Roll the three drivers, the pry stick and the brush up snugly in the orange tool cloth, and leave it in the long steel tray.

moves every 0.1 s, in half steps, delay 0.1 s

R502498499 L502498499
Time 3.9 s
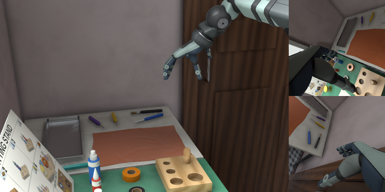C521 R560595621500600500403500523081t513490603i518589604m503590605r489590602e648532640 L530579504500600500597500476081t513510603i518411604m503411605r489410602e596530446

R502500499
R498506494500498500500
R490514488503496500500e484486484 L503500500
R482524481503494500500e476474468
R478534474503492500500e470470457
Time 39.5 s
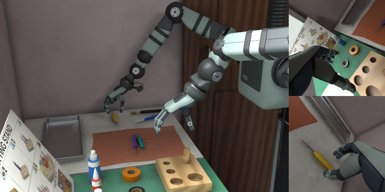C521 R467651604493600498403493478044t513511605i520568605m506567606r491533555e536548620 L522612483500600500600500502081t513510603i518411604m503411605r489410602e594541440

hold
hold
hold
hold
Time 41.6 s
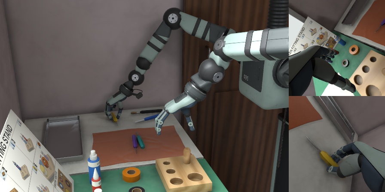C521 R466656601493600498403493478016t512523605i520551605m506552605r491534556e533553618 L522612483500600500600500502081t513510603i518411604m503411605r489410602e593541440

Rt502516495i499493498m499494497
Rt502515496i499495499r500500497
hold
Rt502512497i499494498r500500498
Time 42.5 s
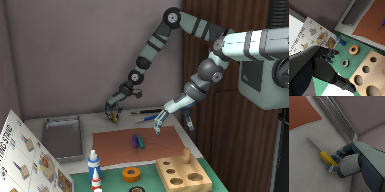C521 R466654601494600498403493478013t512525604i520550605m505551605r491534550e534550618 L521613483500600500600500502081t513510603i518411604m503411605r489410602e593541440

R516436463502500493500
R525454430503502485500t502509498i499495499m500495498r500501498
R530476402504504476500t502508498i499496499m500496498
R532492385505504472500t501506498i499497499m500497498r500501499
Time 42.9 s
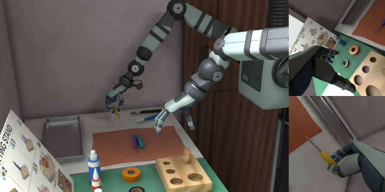C521 R471644588504600500402504479013t512525604i520550605m505551605r491535547e537541609 L522612483500600500600500502081t513510603i518411604m503411605r489410602e594541440

R534496381507502471500t501504499m500498499r500501501
R536496381507502471500t500503499i499498499m500499499r500500502
R538494383505504472500t500505499i499497499m500497499
R538496383505504472500t501507498i499496499m500496498
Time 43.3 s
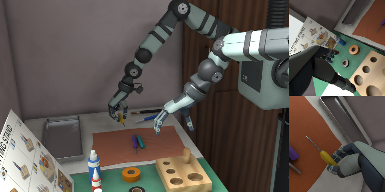C521 R479644564525597505405525482014t512525604i520551605m505551605r491535549e537541591 L522612483500600500600500502081t513510603i518411604m503411605r489410602e594541440

R534500388504504473500t501510498i499494499m500495498r500500499
R527514410502502477500r500501498
R520530439502502483500i499494498
R513542466t501507498i500495498m500496498
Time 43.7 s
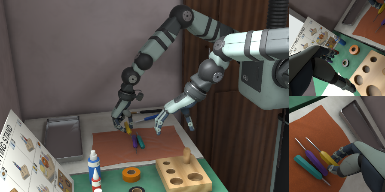C521 R485647545541591507410541485012t512526604i520550606m506551605r491536547e537548578 L522612482500600500600500502081t513510603i518411604m503411605r489410602e594541440

R507542486500500497500t501505499i500497499m500497499
R504528499t501504499m500498499r500499501
Rt500503499i499498499r500499502
Rt500502500m499499500r500499503
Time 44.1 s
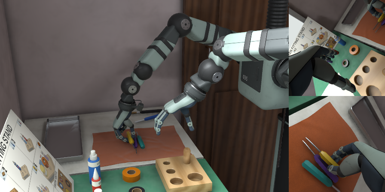C521 R486653543542591507411543485013t512525604i520550605m506551605r491535548e535553576 L522612483500600500600500502081t513510603i518411604m503411605r489410602e594541440

Ri500499500r500499503
R500498503t501505499i500498499m500498499
Rt501505499
R498504501500504500500t501503499i500498499m500499499
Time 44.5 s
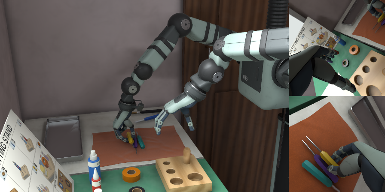C521 R486653543542591507411542485013t512525605i520551605m506551605r491534551e535553576 L522612482500600500600500502081t513510603i518411604m503411605r489410602e594541440

R494512502500508500500r500500501
R493514501500508500500m500498499
Rt501506499i499496500m500496499
Rt501509498i499495499m500495499r500501498
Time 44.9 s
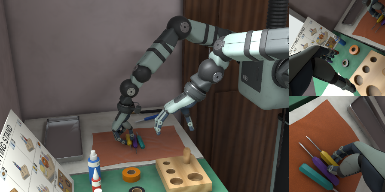C521 R485655542542590505410543489013t512525604i520551605m506551604r491534552e535555576 L522612482500600500600500502081t513510603i518411604m503411605r489410602e594541440

Rm499495498
Rt501507498i499496498m499497498
Rt500505499i499497499m500498499r500500498
Rt500503499i500498499m500499499r500500499
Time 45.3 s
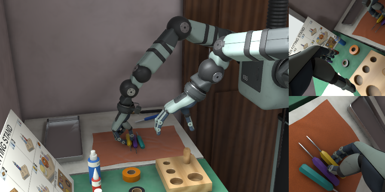C521 R485655542542590505410543489013t512525604i520550605m505551604r491535549e535555576 L522612482500600500600500502081t513510603i518411604m503411605r489410602e594541440

R501498504r500500501
hold
Rt501505499m500497499
R503500503t501508498i499496499m500496499
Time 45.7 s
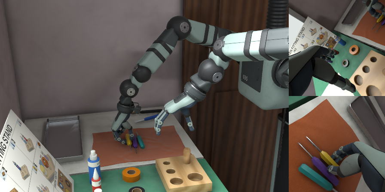C521 R485655543542590505410543489013t512525604i520550605m505551604r491535550e535555576 L522612482500600500600500502081t513510603i518411604m503411605r489410602e594541440

Rt501510498i499495499r500500498
Rt501507499i499496499m500497499
R501496502t500502499i500499499m500499499r500500499
R501492502t500499500i500501500m500500499r500500501
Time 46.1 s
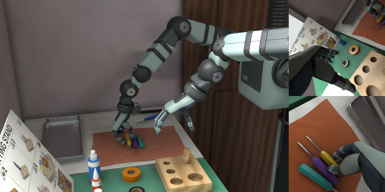C521 R485655543542590505410543489013t512525605i520550605m505551605r491535549e534555576 L522612482500600500600500502081t513510603i518411604m503411605r489410602e594541440

R501488502t500499500m500501500r500500502
R503486503t500499500i500501500m500501500
R507476505498500507500t500498500i500501500m500501500
R511466504497498515500t500496500i500503500m500503500
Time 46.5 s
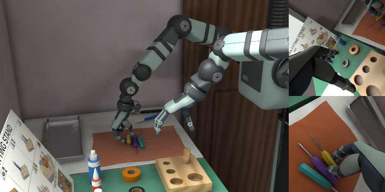C521 R485652543541591505410541489016t512523604i520552605m505552604r491535550e535552577 L522612482500600500600500502081t513510603i518411604m503411605r489410602e594541440

R522470505497498534500t500493500i500509500m500507500r500499502
R529482507494496549500t501491500i500511500m500511501r500499503
R532488507492494553500t501490500i500512500m500512501r500499504
R526492507493494545500t501494500
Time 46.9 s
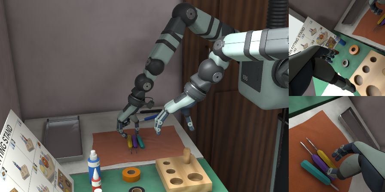C521 R489648544512599502402512485036t512514605i520563605m505563605r492534553e541541577 L522612482500600500600500502081t513510603i518411604m503411605r489410602e594541440

R515496503496496527500
R507498502m500502500r500500501
hold
hold
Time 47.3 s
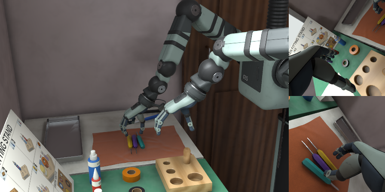C521 R490647544500600500401500483043t513511605i520567605m506567605r492534555e543540575 L522612482500600500600500502081t513510603i518411604m503411605r489410602e594541440

R503502500500502500500t500499500i500501500m500501500
R502506499t500496500i500505500m500504500
R502508496500502500500t500492500i500508500m500508500
R502506496t500490500i500510500m500510500
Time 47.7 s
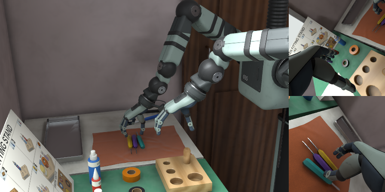C521 R490649543500600500401500484051t513507605i520572605m506572605r492534555e543541575 L522612482500600500600500502081t513510603i518411604m503411605r489410602e594541440

R502506496500502500500t500489500i500511500m500511500
R503506497
R503506497498502501500
R502506499498502501500
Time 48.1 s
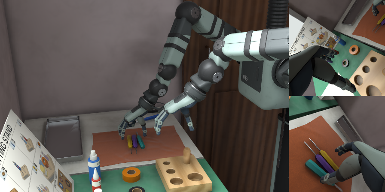C521 R491650542500600500401500486073t513497605i520582605m506582605r492534555e542542573 L522612482500600500600500502081t513510603i518411604m503411605r489410602e594541440

R503514500
R501522502
R501528502
R501526502
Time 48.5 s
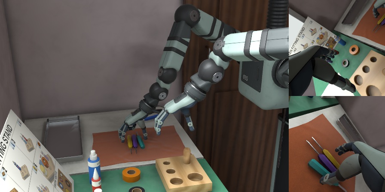C521 R491654542500600500401500486073t513496605i520583605m506582605r492534555e541546572 L522612482500600500600500502081t513510603i518411604m503411605r489410602e594541440

R503516503
hold
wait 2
Rt500503500i500497500m500497500
Rt500507500i500493500m500493500
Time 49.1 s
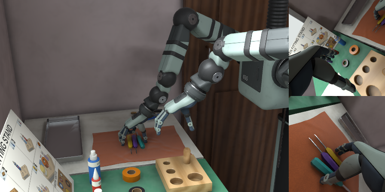C521 R491656542500600500401500486073t513496605i520582605m506582605r492534555e540547572 L522612482500600500600500502081t513510603i518411604m503411605r489410602e594541440

Rt500509500i500491500m500490500
Rt500504500i500496500m500495500
Rt500504500i500496500m500496500
Rt500503500i500499500
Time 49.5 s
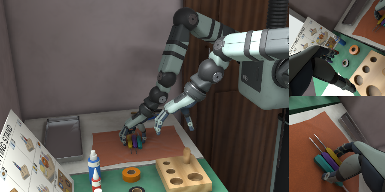C521 R491656542500600500401500486057t513504605i520574606m506574605r492534555e540547572 L522612482500600500600500502081t513510603i518411604m503411605r489410602e594541440

Rt500508500i499497500m500496499r500500498
Rt500513499i499494500m500494499
Rt501515499i499492500m500493499r500500497
Rt500496500i500501500m500502501r500500502
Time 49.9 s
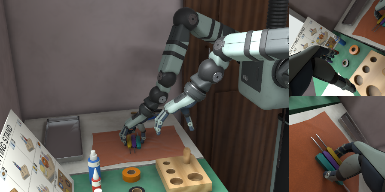C521 R491656542500600500401500486046t513512604i520570606m506569605r492534554e540547572 L522612482500600500600500502081t513510603i518411604m503411605r489410602e594541440

R501500502t500493500
Rt500493500m500503501
Rt500497500m500501500
Rt499500500
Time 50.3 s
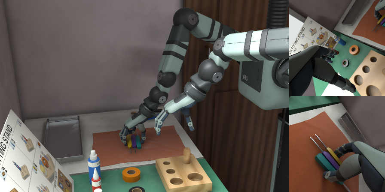C521 R491656542500600500401500486053t513506605i520572606m506572606r492534556e540547572 L522612482500600500600500502081t513510603i518411604m503411605r489410602e594541440

Rt500501500
hold
Rt500501500
Rt500497500i500504500m500504500
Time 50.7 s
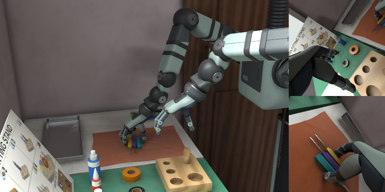C521 R491656542500600500401500486053t513506605i520572606m506572606r492534556e540547572 L522612482500600500600500502081t513510603i518411604m503411605r489410602e594541440

R501496502
hold
hold
R503486503
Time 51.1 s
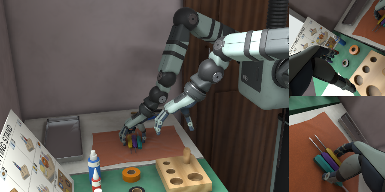C521 R491656542500600500401500486060t512503605i520576606m506575606r492534556e540547572 L522612482500600500600500502081t513510603i518411604m503411605r489410602e594541440

R503460503
R505442512500506500500
R512438527500514500500
R521454553501528502500
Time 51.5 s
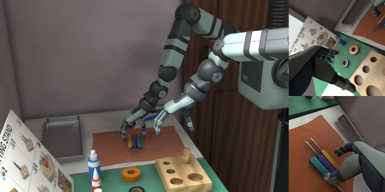C521 R491648543500600500401500489060t512503605i520576606m506576606r492534556e544539574 L522612482500600500600500502081t513510603i518411604m503411605r489410602e594541440

R529474585503546503500
R536492606501556504500
R537498613501560504500
R537500613501562504500
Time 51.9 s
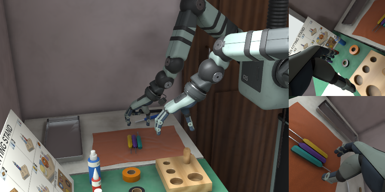C521 R497643561498600501402498521060t512503605i520576606m506576606r492534556e547534577 L522612482500600500600500502081t513510603i518411604m503411605r489410602e594541440

R537498613503562503500
R539498613503562503500
R539500613503560503500
R537504607501558504500
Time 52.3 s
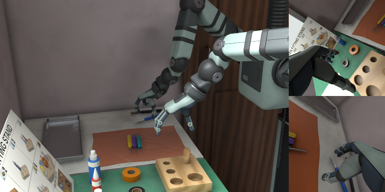C521 R504643584496600504421495561060t512503605i520576606m506576606r492534556e546533581 L522612482500600500600500502081t513510603i518411604m503411605r489410602e594541440

R531512594500556503500
R525526570501542502500
R515540543503522500500
R508538519
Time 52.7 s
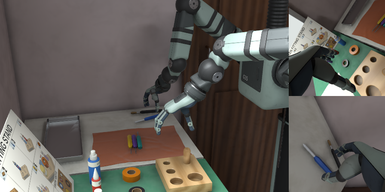C521 R509647602496600506446493584060t512503605i520576606m506576606r492534556e541538584 L522612483500600500600500502081t513510603i518411604m503411605r489410602e594541440

R504520507
hold
hold
hold
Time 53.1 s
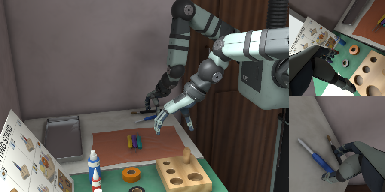C521 R510651603496600506447493585060t512503605i520576606m506576606r492534556e540540584 L522612482500600500600500502081t513510603i518411604m503411605r489410602e594541440

hold
R500500500
hold
hold
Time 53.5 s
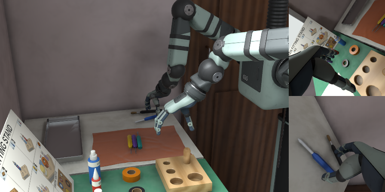C521 R510651603497600506447493584060t512503605i520576606m506576606r492534556e540540584 L522612483500600500600500502081t513510603i518411604m503411605r489410602e594541440

R503500500
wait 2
R499514498t500503500i500498500m500497500
R497528497t500507500i500494500m500493500
R499534498t500510500i500491500m500490500
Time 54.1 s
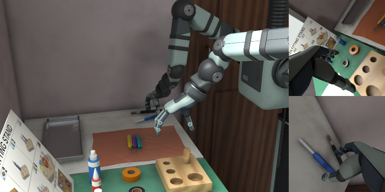C521 R510653602497600506447493584057t513505605i520575606m506574606r492534556e538543583 L522612483500600500600500502081t513510603i518411604m503411605r489410602e594541440

R500530500t500511500i500490500m500489500
R501518502t500511500i500489500m500489500
Rt501510500i500489500m500489500
Rt501510500i500489500m500489500
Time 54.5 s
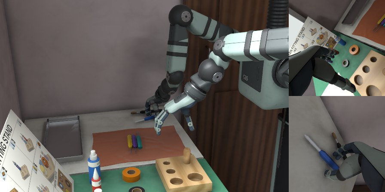C521 R509657601496600506447493584035t512514605i520562606m506560606r492534556e537546582 L522612482500600500600500502081t513510603i518411604m503411605r489410602e593541440

Rt500511500i500494500m500494500
Rt501513500i500494500m500496500
Rt501506499i500497499m500497499r500500499
Rt502514497i500493498m499494498r500500498
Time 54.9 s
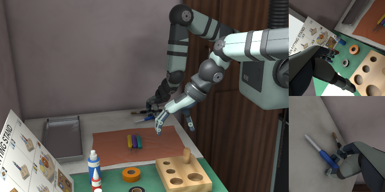C521 R509657601497600505447494584024t511516606i520552606m506552606r492534556e537545583 L522612482500600500600500502081t513510603i518411604m503411605r489410602e593541440

Rt502521495i499492498m499493497r500500497
Rt503524494i499492498m499493497
Rt502516495i499493498m500492497r500500498
Rt502514496i499492497r500500498
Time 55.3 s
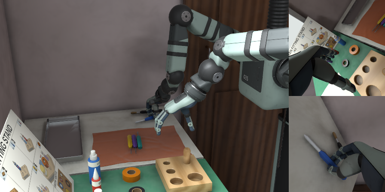C521 R509657602497600505447494585010t512525604i520548605m505548604r492534553e537546582 L522612482500600500600500502081t513510603i518411604m503411605r489410602e593541440

R501506504m500491497r500500498
Rr500500498
Rt501512497i498493498m499493497r500500498
Rt501510497i498495498m499495497r500501498
Rt501508498i499496499m499496498r500501498
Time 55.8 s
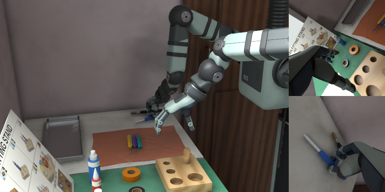C521 R509657602496600506447493584010t512524604i520547605m505546605r492534550e537546582 L522612482500600500600500502081t513510603i518411604m503411605r489410602e593541440

Rt501506499i500497499r500501498
hold
Rt501507499i499496498r500501499
hold
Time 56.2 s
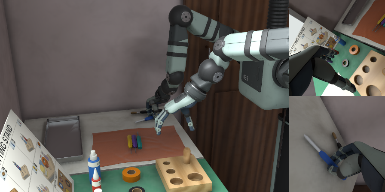C521 R509657602496600506447493584010t512524604i520547605m504547605r491535548e537546582 L522612482500600500600500502081t513510603i518411604m503411605r489410602e593541440

R503502503
R501482502m500495498
R502456499500498500500t501508498i499495498
R497440484500492500500t501510498m500494498
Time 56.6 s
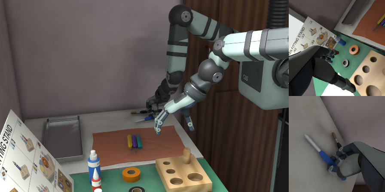C521 R509655602497600506447493584011t512523604i519547605m505546605r491536547e539542583 L522612483500600500600500502081t513510603i518411604m503411605r489410602e593541440

R495440465500484500500t501509498e531452506
R482460437499466498500t501508498i500495499m500495498e525468492
R472480414497450497500t500507499i500496500m500496498
R467492398497442497500t500505499i500497499
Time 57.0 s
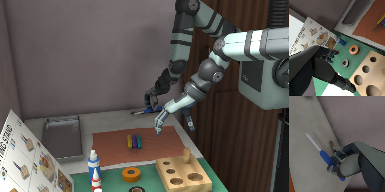C521 R506645592497600505433494574010t513523604i520547605m505546605r491536547e544535581 L522612483500600500600500502081t513510603i518411604m503411605r489410602e594541440

R466496393499440496500t500504499i499498499m500497498r500500501
R467496392499440496500t500503499m500498499r500499502
R467496392497440497500r500499503
R466496393497438497500t500502500i500499500m500499500r500499503
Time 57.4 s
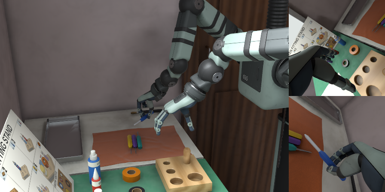C521 R499644570498600503408497539012t512522604i519547605m505546605r492535549e546535576 L522612482500600500600500502081t513510603i518411604m503411605r489410602e593541440

R467500398497440497500t500503500r500499503
R471506409497444497500m500498499
R478514427497454497500
R486528455499472498500t500502499m500498499r500500501
